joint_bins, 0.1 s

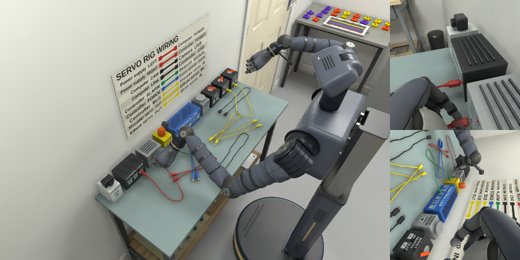R joints 104 86 -96 120 -71 46 105, 498 -300 272, 66 -3 -75, 2 100 -2, 9, tips 15 30 124, 15 64 126, 6 43 74, -10 40 66, -21 38 59. L joints 30 10 -15 85 -27 -96 109, 635 325 45, 49 4 -87, 9 -100 1, 1, tips 14 -35 124, 16 -56 125, 6 -45 62, -10 -43 56, -22 -42 51. Torso joints 704. Base. Camera -1 913 1172, 39 -56 -73, -82 -57 0

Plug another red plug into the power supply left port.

128 128 128 128 128 128 128 25 128 128 128 128 128 128 128 128 128 128 128 128 128 128 128 130 127 128 125 127 128 129 0 128 128 128 128 128 128 128 128 128 128 128 128 128 128 128 128 128 128 128
